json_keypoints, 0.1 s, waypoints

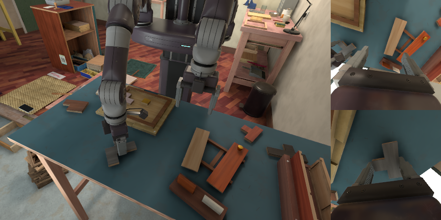R 579 -55 853, 0 0 -100, 76 65 0, 70. L 480 171 1023, 0 0 -100, 0 100 0, 94. Base. Camera 941 182 1372, -75 -17 -64, -28 96 8
{"right": {"points": [579.7, -55.5, 972.7, 544.6, -84.7, 852.8, 613.5, -26.1, 852.5]}, "left": {"points": [480.1, 171.1, 1142.8, 479.8, 228.3, 1022.9, 479.8, 114.3, 1022.7]}, "base": [0.0, 0.0, 0.000]}

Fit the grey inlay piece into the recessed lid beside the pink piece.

{"right": {"points": [533.1, -65.7, 1009.4, 498.2, -86.8, 889.5, 567.1, -45.0, 889.2]}, "left": {"points": [479.7, 171.5, 1142.9, 479.5, 228.7, 1023.0, 479.5, 114.7, 1022.9]}, "base": [-0.2, -0.1, -0.001]}
